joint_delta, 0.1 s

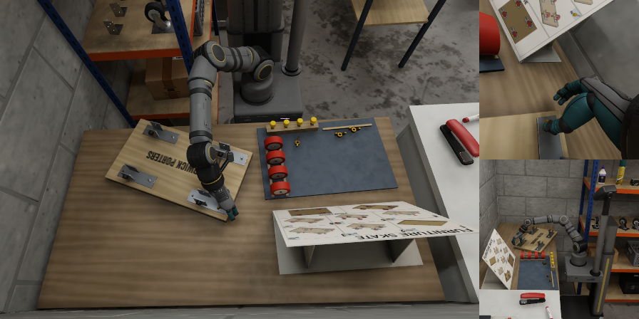R joints 56 47 59 75 -20 46 -34, 597 -108 54, 0 0 -100, 90 44 0, 42, tips 11 9 105, 20 63 105, 6 63 105. Torso joints 410. Base. Camera 842 -33 890, -44 -4 -90, 1 100 -5

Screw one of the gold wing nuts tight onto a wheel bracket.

R452539493427490538475485t504505500i500500500m500500500 B500500500
